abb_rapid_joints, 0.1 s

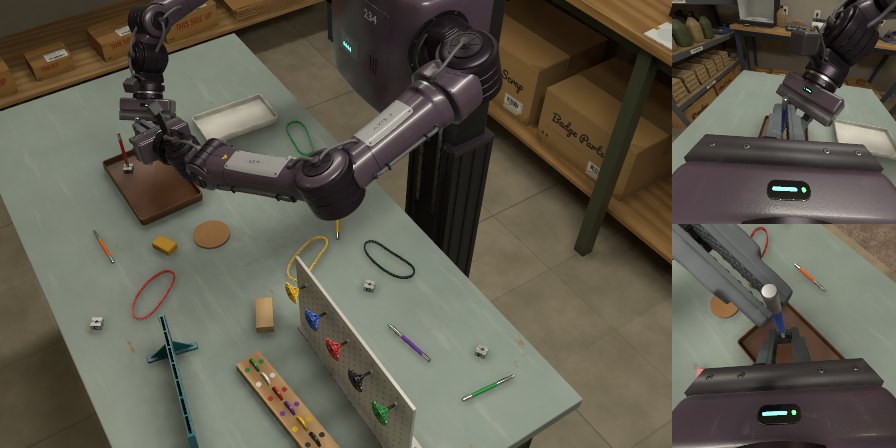R joints 13 67 -22 102 -55 2 49, 505 -283 114, 38 51 -77, 80 -60 0, 19. L joints 73 8 -104 76 1 11 73, 505 -270 200, 12 -96 -26, -99 -12 0, 6. Torso joints 772. Base. Camera 793 975 1191, -35 -58 -73, -85 53 -1
T_ROB_R: MoveAbsJ [13.2,67.4,-22.2,101.6,-55.1,2.2,48.8], vmax, fine, tool0;
T_ROB_R: g_MoveTo 19.5;
T_ROB_L: MoveAbsJ [72.8,8.3,-103.7,76.3,1.4,10.7,73.2], vmax, fine, tool0;
T_ROB_L: g_MoveTo 6.4;
Set_torso [771.6];
Set_base [0.0,0.0,0.0];

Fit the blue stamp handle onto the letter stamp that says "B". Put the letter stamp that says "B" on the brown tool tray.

T_ROB_R: g_MoveTo 0.5;
T_ROB_L: MoveAbsJ [72.3,8.1,-103.8,75.9,1.7,10.9,72.8], vmax, fine, tool0;
T_ROB_L: g_MoveTo 0.4;
